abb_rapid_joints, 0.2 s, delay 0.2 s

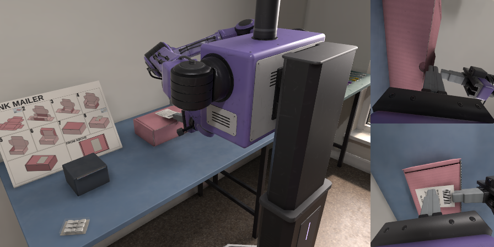R joints 95 18 68 75 -55 -86 -10, 564 -70 128, 0 0 -100, -100 0 0, 0. L joints 94 -19 33 96 -17 117 -158, 499 -36 92, 99 -1 -15, 15 0 99, 0. Torso joints 761. Base. Camera -419 670 650, 69 -56 -46, -65 -76 -3
T_ROB_R: MoveAbsJ [95.5,18.4,68.5,75.4,-54.9,-86.1,-10.2], vmax, fine, tool0;
T_ROB_R: g_MoveTo 0.0;
T_ROB_L: MoveAbsJ [93.6,-18.6,33.2,96.2,-17.1,116.6,-158.0], vmax, fine, tool0;
T_ROB_L: g_MoveTo 0.2;
Set_torso [761.2];
Set_base [0.0,0.0,0.0];

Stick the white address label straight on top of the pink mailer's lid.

T_ROB_R: MoveAbsJ [90.9,12.3,68.1,70.3,-58.1,-83.0,-9.5], vmax, fine, tool0;
T_ROB_L: MoveAbsJ [93.8,-18.6,33.3,96.3,-17.1,116.7,-158.1], vmax, fine, tool0;
T_ROB_L: g_MoveTo 0.0;
Set_torso [760.3];
